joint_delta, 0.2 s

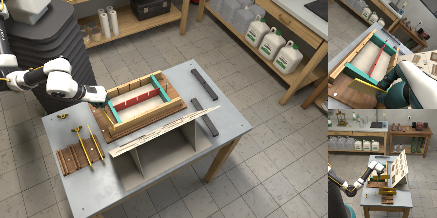R joints 25 43 99 67 -89 -31, 496 -374 157, 0 0 -100, 73 69 0, 0, tips 14 36 124, 24 49 125, 6 52 125, -10 41 56, -22 42 51. Torso joints 391. Base. Camera 878 -853 970, -12 55 -83, 96 27 4

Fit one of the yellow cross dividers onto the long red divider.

R544381497389444503500t503514496i499498499m499494497r500502499l501499500 B500500500
